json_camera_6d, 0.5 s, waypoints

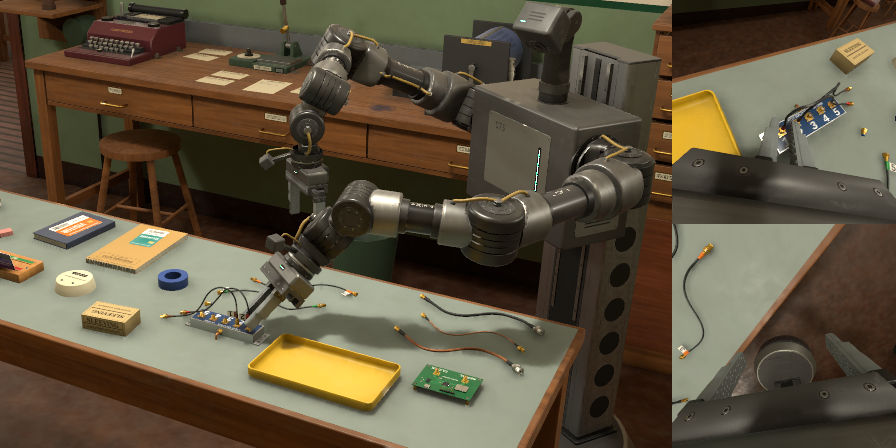R -63 -13 1951, -2 92 40, -45 -36 82, 110. L -153 169 1636, -68 73 -1, -40 -37 84, 15. Camera 849, 2 -92 -40
{"right": {"position": [-0.063, -0.013, 1.951], "rotation": [-0.895, 0.164, -0.416, -0.447, -0.364, 0.817], "gripper": 0.110}, "left": {"position": [-0.153, 0.169, 1.636], "rotation": [-0.609, -0.576, -0.545, -0.402, -0.368, 0.838], "gripper": 0.015}}

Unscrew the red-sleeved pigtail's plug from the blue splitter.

{"right": {"position": [-0.064, -0.013, 1.951], "rotation": [-0.895, 0.163, -0.415, -0.445, -0.364, 0.818], "gripper": 0.110}, "left": {"position": [-0.154, 0.171, 1.635], "rotation": [-0.648, -0.750, -0.131, 0.259, -0.380, 0.888], "gripper": 0.015}}
